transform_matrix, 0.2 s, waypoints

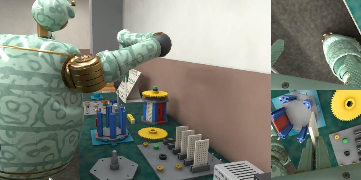R 493 -86 313, -1 0 -100, 70 -72 0, 4. L 382 399 322, 0 1 -100, 0 -100 -1, 110. Base. Camera -400 -737 487, 82 54 -20, 55 -83 1
right matrix: 0.716 0.698 -0.005 0.493 0.698 -0.716 -0.003 -0.086 -0.006 -0.001 -1.000 0.313; gripper: 0.004
left matrix: 1.000 0.001 -0.004 0.382 0.001 -1.000 0.009 0.399 -0.004 -0.009 -1.000 0.322; gripper: 0.110
base: 0.000 0.000 0.000

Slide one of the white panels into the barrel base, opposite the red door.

right matrix: 0.668 0.744 0.000 0.494 0.744 -0.668 0.004 -0.073 0.002 -0.003 -1.000 0.301; gripper: 0.000
left matrix: 1.000 0.001 -0.001 0.382 0.001 -1.000 0.001 0.398 -0.001 -0.001 -1.000 0.323
